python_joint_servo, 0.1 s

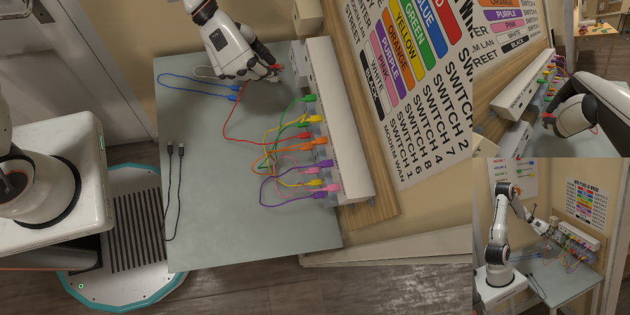R joints -39 30 107 138 -76 30, 645 180 221, 68 -4 -73, -7 -100 -1, 1, tips 22 50 176, 23 81 178, 10 64 89, -14 61 79, -31 59 72. Torso joints 556. Camera 451 -270 920, 7 32 -95, 97 -24 -1
arm.servo_j([-0.673, 0.516, 1.874, 2.413, -1.328, 0.517])
arm.gripper.move(0.001)
arm.move_thumb(0.022, 0.050, 0.176)
arm.move_index(0.023, 0.081, 0.178)
arm.move_middle(0.010, 0.064, 0.089)
arm.move_ring(-0.014, 0.061, 0.079)
arm.move_little(-0.031, 0.059, 0.072)
torso.move(0.556)

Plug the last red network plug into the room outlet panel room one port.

arm.servo_j([-0.644, 0.544, 1.763, 2.477, -1.393, 0.463])
arm.gripper.move(0.000)
arm.move_thumb(0.023, 0.062, 0.173)
arm.move_index(0.025, 0.071, 0.174)
arm.move_middle(0.009, 0.064, 0.089)
arm.move_little(-0.031, 0.059, 0.071)
